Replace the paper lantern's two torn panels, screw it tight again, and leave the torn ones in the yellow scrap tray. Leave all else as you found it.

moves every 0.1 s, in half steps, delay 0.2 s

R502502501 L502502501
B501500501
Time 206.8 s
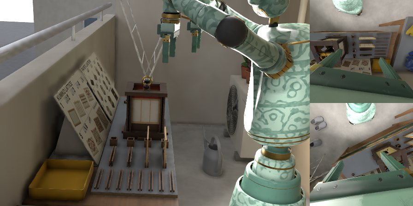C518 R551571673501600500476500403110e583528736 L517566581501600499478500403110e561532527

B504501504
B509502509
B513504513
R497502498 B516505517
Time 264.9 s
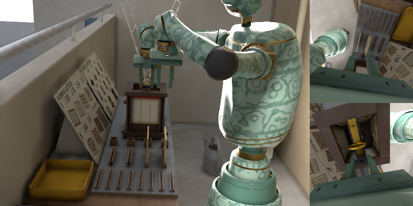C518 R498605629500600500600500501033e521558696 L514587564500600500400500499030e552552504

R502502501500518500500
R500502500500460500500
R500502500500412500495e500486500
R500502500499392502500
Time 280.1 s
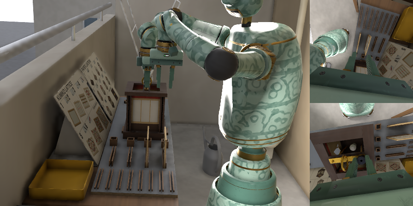C518 R498604629500600500511500401023e525538694 L514587563500600500400500499030e552552504

R501500498
R501498498
hold
R502500501
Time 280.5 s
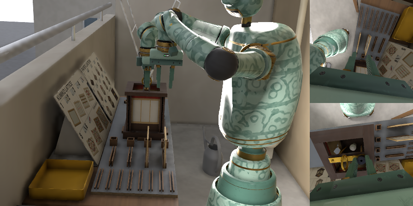C518 R498604629501600500511500401023e525538694 L514587563500600500400500499030e552552504

hold
hold
R502494501
R502484501500502500500
R507468500500514500500
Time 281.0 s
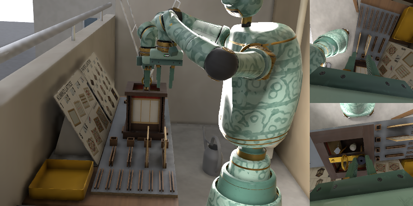C518 R498604629501600500511500401023e525538694 L514587563500600500400500499030e552552504

R512456503500530500500
R521456519500552500500
R527466539500572500500
R526484570500580500500
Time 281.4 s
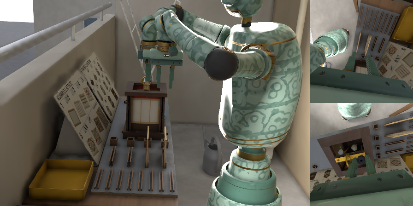C518 R499597629501600500500500400023e526534695 L514587563500600500400500499030e552552504

R524498592500582500500
R524506603500582500500
R523508608500582500500
R523510608501582498500
